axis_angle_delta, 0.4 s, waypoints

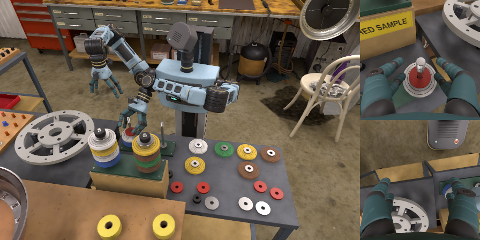R 329 -316 984, 0 0 -100, 0 100 0, 112, tips 19 -66 131, 19 66 131, -19 66 131, -19 -66 131. L 447 -152 898, 74 -20 -64, -26 -96 0, 61, tips 19 39 131, 19 -39 131, -19 -39 131, -19 38 131. Base. Camera 1088 273 1610, -71 -21 -67, -29 96 1

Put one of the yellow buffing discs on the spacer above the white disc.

right position: 0.0 0.0 0.0
left position: -2.1 1.6 9.0; rotation: -0.01 0.09 -1.00 1.0; gripper: 9.9; thumb: 0.0 1.9 0.0; index: 0.0 -1.9 0.0; middle: 0.0 -1.9 0.0; ring: 0.0 1.9 0.0
base: 0.0 0.0 0.0
